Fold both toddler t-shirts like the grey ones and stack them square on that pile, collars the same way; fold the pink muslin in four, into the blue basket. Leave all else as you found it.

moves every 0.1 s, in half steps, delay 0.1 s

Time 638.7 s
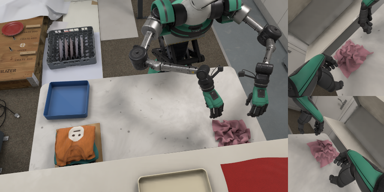C558 R593743377503600496557495418040t515520624i521575626m504575626r488575622l472577609e500712435 L642747381499600495506505600046t515485625i521424626m504424626r487423622l473421609e684715482

R537554485504504503500 L499544485504500498500t500499500i500501500m500501500
R533558486504506503500 L500546487504500500500t500497500i500501500m500501500
R529554486503506501500 L498542487t500499500i500498500m500499500
R523548487503506501500 L498536492502500499500i500499500e490506494
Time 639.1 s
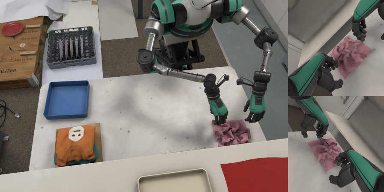C558 R601755374501600499555499417041t515519624i521575626m504575626r488575622l472577609e510715432 L642757378500600499506501600040t515481624i521427625m504426625r487425622l472423609e680718480

R515536490 L499524494502500499500
R510522493 L500514496
R505510497498502501500 L500508500
L500502500
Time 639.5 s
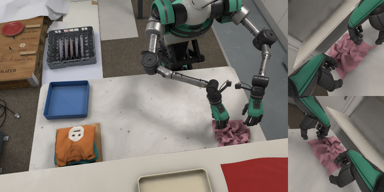C558 R604762372500600500553500415041t515519624i521575626m504575626r488575622l472577609e515718432 L642762376500600500506500600040t515481624i521426625m504426625r487425622l472423609e678719479

hold
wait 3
L501498502
R502498499 L503496501
hold
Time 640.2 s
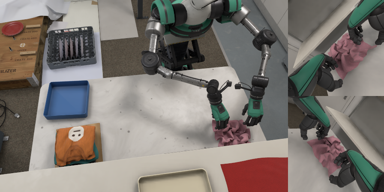C558 R604763372500600500553500415041t515519624i521575626m504575626r488575622l472577609e515718432 L642762376500600500506500600040t515481624i521426625m504426625r487425622l472423609e678719479

hold
R501498502
hold
R501500502 L500500500
R498504501 L500504500
R499510503499500498500 L498510501
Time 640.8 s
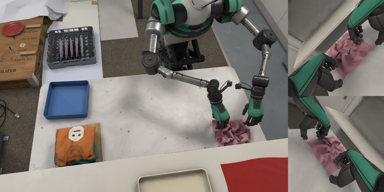C558 R605762372500600500553500415041t515519624i521575626m504575626r488575622l472577609e516718432 L643762376500600500506500600040t515481624i521426625m504426625r487425622l472423609e678719479

R497516504 L497514504500502500500
R497520504 L497516504498504501500
R497520504499500498500 L499518503
R497518504 L498514501498502501500
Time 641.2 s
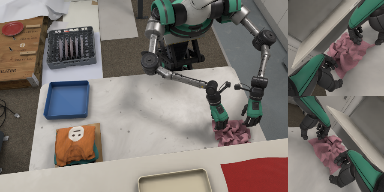C558 R604766373500600499553499415041t515519624i521575626m504575626r488575622l472577609e515720432 L642765376500600499507501600040t515481624i521426625m504426625r487425622l472423609e678721479

R497514504 L498510501
L500506500499502498500
R500502500 L501502502
R500500500
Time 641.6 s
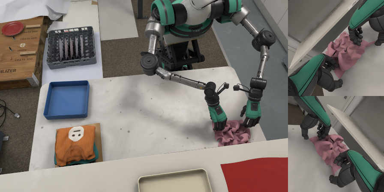C558 R604769373501600499553499415041t515519624i521575626m504575626r488575622l472577609e514721433 L642768376500600498509502600040t515481624i521426625m504426625r487425622l472423609e678722480

hold
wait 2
R500502500 L500502500
R500506500 L500506500
R500510500 L500508500
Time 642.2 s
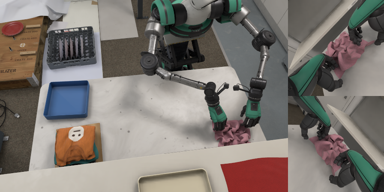C558 R604769373501600499553499415041t515519624i521575626m504575626r488575622l472577609e514722433 L642768377500600498509502600040t515481624i521426625m504426625r487425622l472423609e678722480

R500510500 L500508500
R501510502 L498506501
R501508502 L498504501
R500506500 L500504500
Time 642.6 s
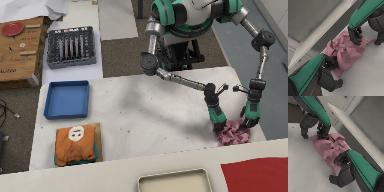C558 R604771373501600499553499415041t515519624i521575626m504575626r488575622l472577609e514723433 L642770377500600498509502600040t515481624i521426625m504426625r487425622l472423609e678723480

R500504500 L500504500
R498506501 L500506500
hold
R500506500
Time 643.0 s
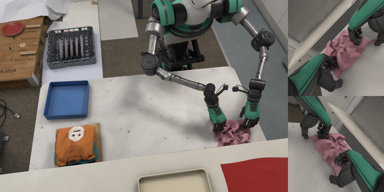C558 R604772373501600499553498415040t515520624i521575626m504575626r488575622l472577609e514723433 L642770376500600498509502600040t515481624i521426625m504426625r487425622l472423609e678723480

hold
L500506500
Lt499500501
hold
Rt499500500
Rm501500499
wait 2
Rt500499500
Rt500501500i500497499r500496500l500496500 Lt500497499i500501500r500505500l500505500
R499508498t501506499i500495499m499499500r500494500l500494500 Lt500492499i500503500m500501500r500506500l500506500
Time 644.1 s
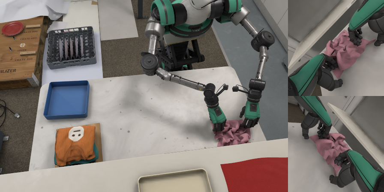C558 R604772373501600499553499415040t515520624i521575626m505574625r488575622l472577609e514723433 L642770377500600499509501600039t515480625i521426625m504426625r487425622l472423609e678723480

Rt501512498i500492499m499498500 Lt501488498i500505499m500502500
R499506498t501517497i500492499m500497500 L501506497i500505499
Rm500497500r500498500l500498500 Lt500503500i500499500r500497500l500497500
Rt499492502i500506501m500500501r500504500l500504500 Lt499508501l500496500
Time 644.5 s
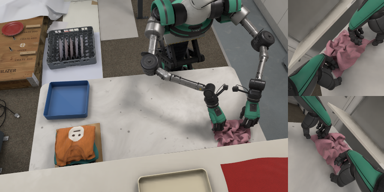C558 R604772373501600499553499415023t516532622i521566624m504572624r488569622l472571609e514723433 L642770376500600498509502600026t516471623i521431624m504428625r487431622l472429609e678723480

R500506500t499491503i500503501r500501500l500501500 Lt499507501i500499501m500501501r500499500l500499500
Rt499490502i500506501m500499501r500502500l500502500 L500506500m500502501
R500508500t500496501i500501500m500499500r500497500l500497500 Li500501500m500501500r500504500l500504500
R500508500t500501500i500498500r500494500l500494500 L500506500t500495500i500502500m500501500r500505500l500505500
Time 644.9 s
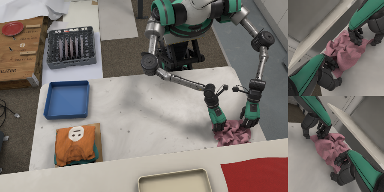C558 R604772373502600499553498415027t515529623i521569625m504572625r488571622l472573610e515723433 L642770376500600498509502600032t515476624i521429625m504429625r487429622l472427609e677723480

R500508500t501506499i500494499m500498499 L500506500t501487498i500506499m500503499
Rt501509498i500493498 Lt502481496i500509498m500504499
Ri500495499m500498500 Li500508498m500505499r500503500l500502500
R499506498t500504499i500498500 L499506498t499509502i500497501m500500501r500498500l500498500
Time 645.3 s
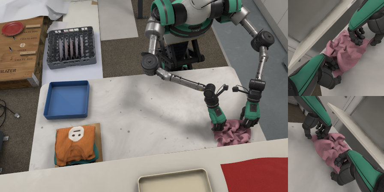C558 R604772373501600499553498415021t515531623i521565624m504570624r488565622l472567610e515723433 L642770376500600498509502600018t516466622i521435624m504432625r488433622l472432609e677723480

Rt500506499i500497500m500498500r500499500l500499500 Lt499511503i500495501m500498501r500501500l500501500
R500506500t500506499i500497500m500498500r500498500l500498500 L500504500t499506502i500497501m500499501r500503500l500504500
Rt501511496i500494498m500496499 Lt500495499i500503500m500501500
R501506497t501509497i500494498m500496499r500498500l500498500 L501506497t501488497i500507499m500503500
